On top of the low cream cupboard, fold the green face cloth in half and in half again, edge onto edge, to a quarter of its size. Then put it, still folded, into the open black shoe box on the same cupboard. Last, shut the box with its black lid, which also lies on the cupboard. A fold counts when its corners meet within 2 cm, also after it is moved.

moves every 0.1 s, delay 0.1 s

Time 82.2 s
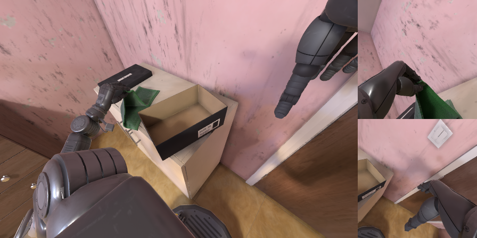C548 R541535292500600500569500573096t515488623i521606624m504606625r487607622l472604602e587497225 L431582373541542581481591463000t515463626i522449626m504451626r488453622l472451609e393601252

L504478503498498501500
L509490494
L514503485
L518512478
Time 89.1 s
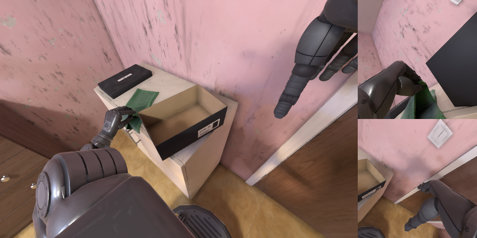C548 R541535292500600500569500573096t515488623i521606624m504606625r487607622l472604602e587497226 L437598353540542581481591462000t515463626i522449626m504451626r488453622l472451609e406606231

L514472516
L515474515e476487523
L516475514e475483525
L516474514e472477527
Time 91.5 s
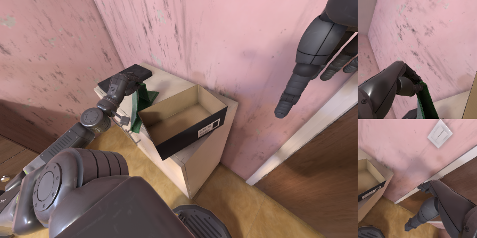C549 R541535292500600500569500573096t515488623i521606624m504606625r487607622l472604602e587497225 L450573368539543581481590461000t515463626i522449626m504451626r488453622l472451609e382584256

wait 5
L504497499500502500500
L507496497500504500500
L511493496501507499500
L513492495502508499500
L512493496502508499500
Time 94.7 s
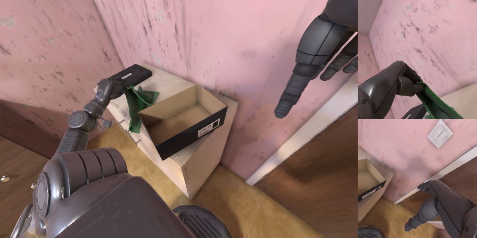C549 R541535292500600500569500573096t515488623i521606624m504606625r487607622l472604602e587497225 L430580373545540580480592465000t515463626i522449626m504451626r488453622l472451609e395604254

L475514503
L485514494500498501500
L495514486
L503514480
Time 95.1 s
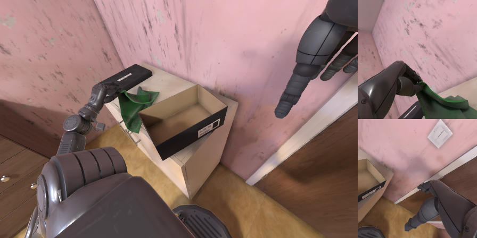C549 R541535292500600500569500573096t515488623i521606624m504606625r487607622l472604602e587497225 L421586373543540581481592464000t515463626i522449626m504451626r488453622l472451609e400608251

L507513478e513506478
L508510482
L506506488
L503503494
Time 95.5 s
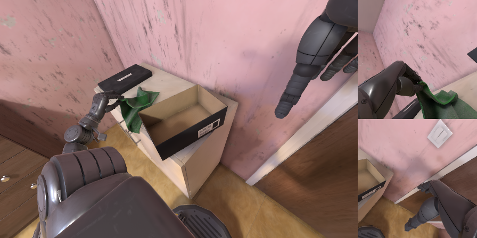C548 R542535292500600500569500573096t515488623i521606624m504606625r487607622l472604602e587497226 L423591366542540581481592464000t515463626i522449626m504451626r488453622l472451609e404611244

L502501498
hold
hold
L499497502
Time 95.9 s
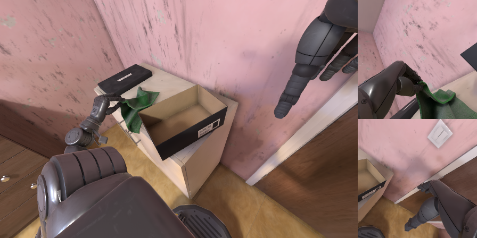C549 R541535292500600500569500573096t515488623i521606624m504606625r487607622l472604602e587497226 L423592365542540581481591464000t515463626i522449626m504451626r488453622l472451609e405611244

L496495506500499500500
L493493511500497500500
L490491515500496500500
L488489518500496500500
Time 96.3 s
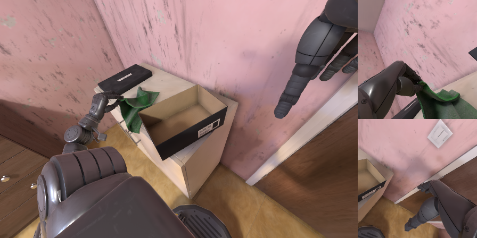C548 R541535292500600500569500573096t515488623i521606624m504606625r487607622l472604602e587497226 L420590369540540582482591464000t515463626i522449626m504451626r488453622l472451609e403610247

L487487519500496500500
L486488519500495500500e487490515
L486488519500495500500
L487489518500495500500
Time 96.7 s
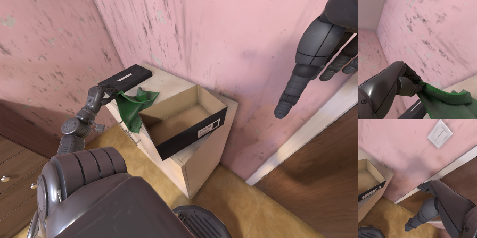C548 R542535292500600500569500573096t515488623i521606624m504606625r487607622l472604602e587497225 L414586377535540584485591462000t515463626i522449626m504451626r488453622l472451609e398607253

L488489517500496500500
L492491513500497501500
L495493508500498501500
L498496503500498500500
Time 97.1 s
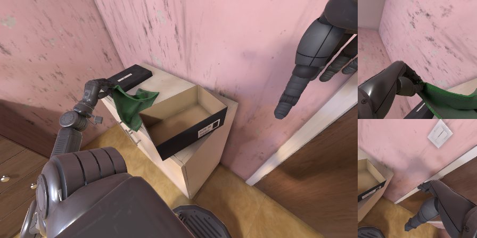C548 R542535292500600500569500573096t515488623i521606624m504606625r487607622l472604602e587497225 L410583382531541586486591462000t515463626i522449626m504451626r488453622l472451609e395604258

hold
hold
hold
hold
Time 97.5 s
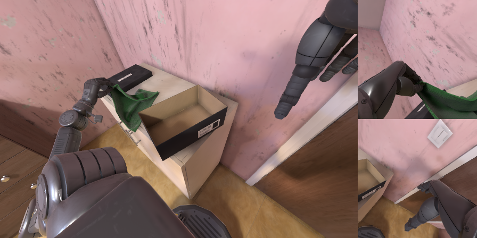C548 R542535292500600500569500573096t515488623i521606624m504606625r487607622l472604602e587497225 L410582382530541586487591462000t515463626i522449626m504451626r488453622l472451609e395604258

L501499500
hold
hold
hold
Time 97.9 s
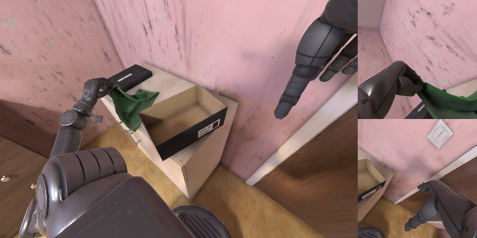C548 R542535292500600500569500573096t515488623i521606624m504606625r487607622l472604602e587497225 L410583383530541586487591462000t515463626i522449626m504451626r488453622l472451609e395604258

L504496499500501500500
L508492497499502500500
L514487495499504501500
L519483493498506501500
L522481492498506501500
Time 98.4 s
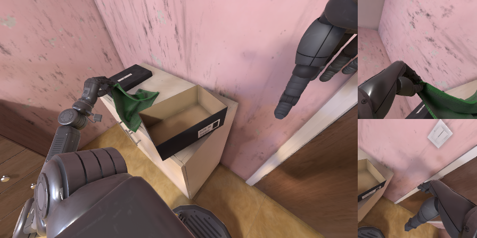C548 R542535292500600500569500573096t515488623i521606624m504606625r487607622l472604602e587497225 L413579381533542585485591461000t515463626i522449626m504451626r488453622l472451609e392600258

L522481491499505501500
L522483491499504501500
L522485491
L522487491500501500500
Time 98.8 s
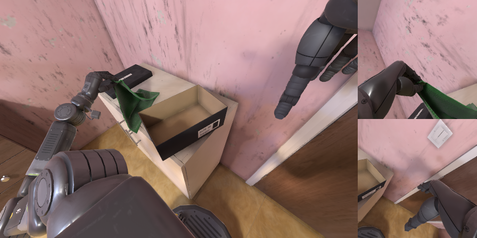C548 R542535292500600500569500573096t515488623i521606624m504606625r487607622l472604602e587497225 L422573378539544581481590460000t515463626i522449626m504451626r488453622l472451609e387592256

L520489491
L516491493
L511494495
hold
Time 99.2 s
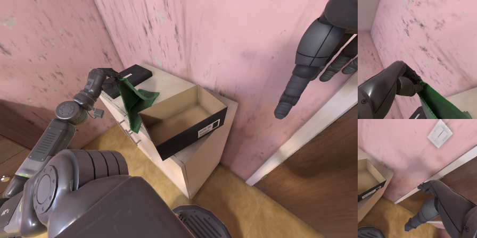C548 R542535292500600500569500573096t515488623i521606624m504606625r487607622l472604602e587497225 L429569374539544581481590461000t515463626i522449626m504451626r488453622l472451609e384588254

L503498499
hold
hold
hold
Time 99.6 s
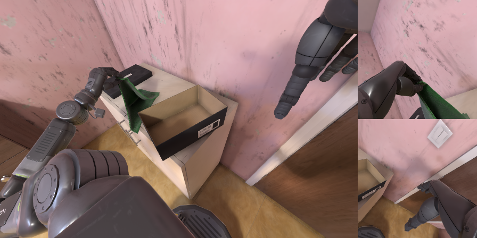C548 R542535292500600500569500573096t515488623i521606624m504606625r487607622l472604602e587497225 L430568374539544581481590461000t515463626i522449626m504451626r488453622l472451609e384587254

hold
hold
hold
hold
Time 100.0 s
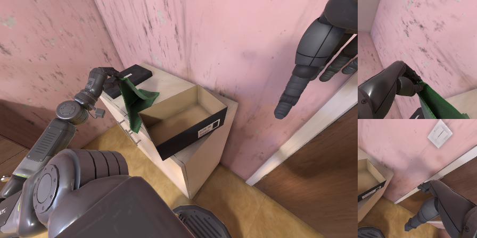C548 R542535292500600500569500573096t515488623i521606624m504606625r487607622l472604602e587497225 L430568374539544581481590461000t515463626i522449626m504451626r488453622l472451609e384587254

hold
hold
L498502496
L496506491501500500500
L493513485502500499500
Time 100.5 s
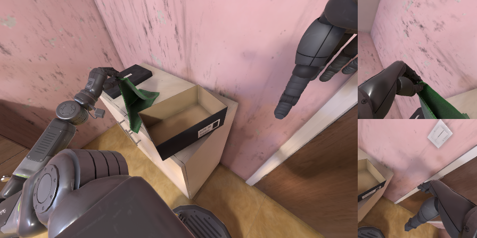C548 R542535292500600500569500573096t515488623i521606624m504606625r487607622l472604602e587497225 L429569373539544581481590461000t515463626i522449626m504451626r488453622l472451609e386590252

L491518481502500499500
L491521479502500499500
L493521481
L496517486
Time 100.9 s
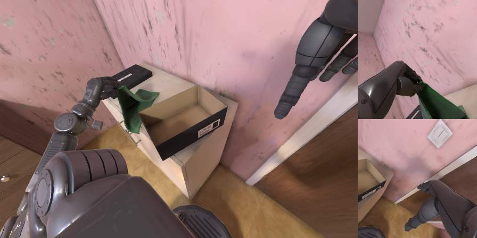C548 R542535292500600500569500573096t515488623i521606624m504606625r487607622l472604602e587497225 L425577366539540583483591464000t515463626i522449626m504451626r488453622l472451609e397603244

L499511491
L500505495
hold
hold
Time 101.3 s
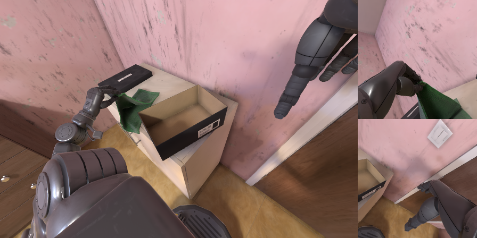C548 R542535292500600500569500573096t515488623i521606624m504606625r487607622l472604602e587497226 L424581362539540583482591464000t515463626i522449626m504451626r488453622l472451609e401606242

hold
hold
L503503496
L505509492501499500500
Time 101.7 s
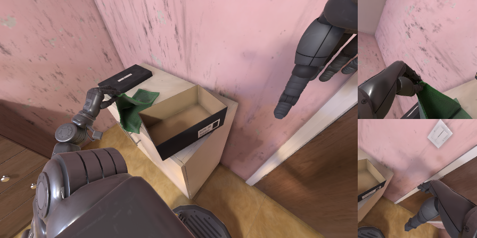C548 R542535292500600500569500573096t515488623i521606624m504606625r487607622l472604602e587497226 L424581362539541582482591463000t515463626i522449626m504451626r488453622l472451609e401606241

L507517485501497499500
L509523480502496499500e533518477
L511527478502496499500e540519475
L511527479501497500500
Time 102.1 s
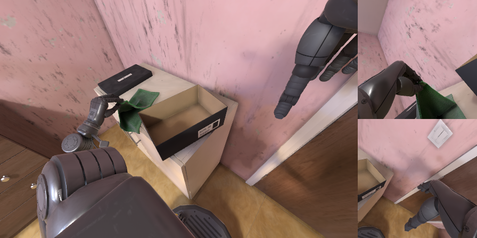C548 R542535292500600500569500573096t515488623i521606624m504606625r487607622l472604602e587497226 L427590355536538585485593465000t515463626i522449626m504451626r488453622l472451609e413613233

L510527481501498500500e535511481
L509526483e526505482
L508525486e519501484
L508524487e514498485
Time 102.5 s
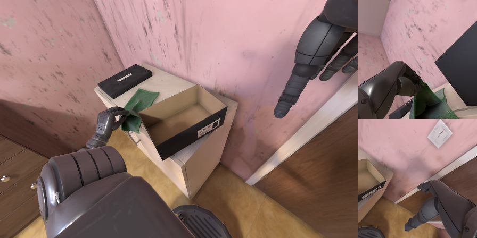C548 R541535292500600500569500573096t515488623i521606624m504606625r487607622l472604602e587497226 L430601348534537586486593466000t515463626i522449626m504451626r488453622l472451609e425616225

L507523487e511496486
L507521488e508495486
L505516491e506496491
L504510494e503497494
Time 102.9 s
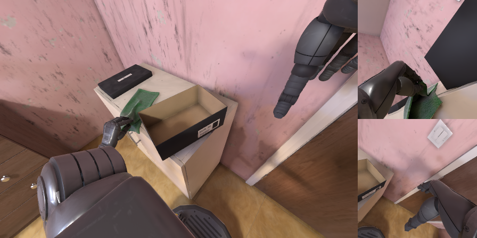C548 R541535292500600500569500573096t515488623i521606624m504606625r487607622l472604602e587497226 L432610344534537586486593466000t515463626i522449626m504451626r488453622l472451609e429615221

Le501498496
L501502499
hold
L501499500
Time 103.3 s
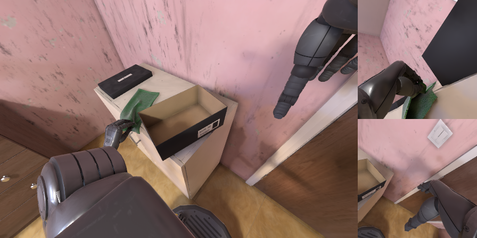C548 R541535292500600500569500573096t515488623i521606624m504606625r487607622l472604602e587497226 L433611343534537586486593466000t515463626i522449626m504451626r488453622l472451609e430614220

hold
Le494496498
Le485490496
Le479486495
Le477485496
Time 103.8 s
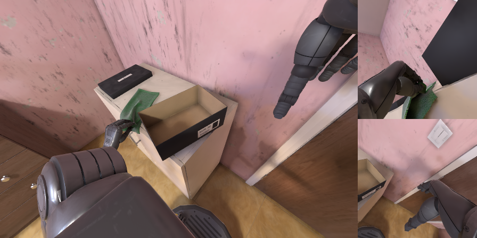C548 R541535292500600500569500573096t515488623i521606624m504606625r487607622l472604602e587497226 L433611343534537586486593465000t515463626i522449626m504451626r488453622l472451609e425611219

Le478485497
L502499499e485488497
L504498497e493492496
L507497494
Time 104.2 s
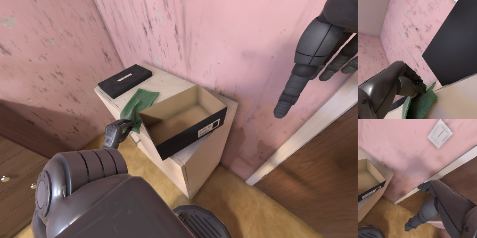C548 R541535292500600500569500573096t515488623i521606624m504606625r487607622l472604602e587497226 L433611342534537586486593465000t515463626i522449626m504451626r488453622l472451609e419606218

L510496491
L510497492
L507503495
L505508499e503502500
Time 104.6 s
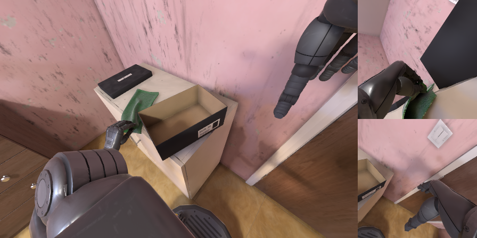C548 R541535292500600500569500573096t515488623i521606624m504606625r487607622l472604602e587497226 L436610340534537586486593465000t515463626i522449626m504451626r488453622l472451609e421606215

L502511502e501503502
L501511503e500504504
L501509502e501504503
L501506501e501502502
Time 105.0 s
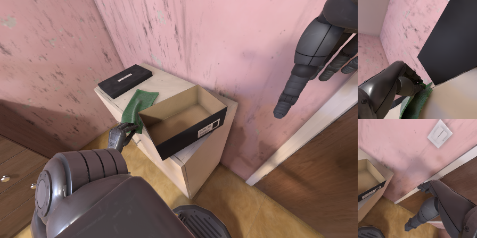C548 R541535292500600500569500573096t515488623i521606624m504606625r487607622l472604602e587497226 L437615340534537586486593466000t515463626i522449626m504451626r488453622l472451609e422607216

L501502501e500501501
hold
hold
L501499500
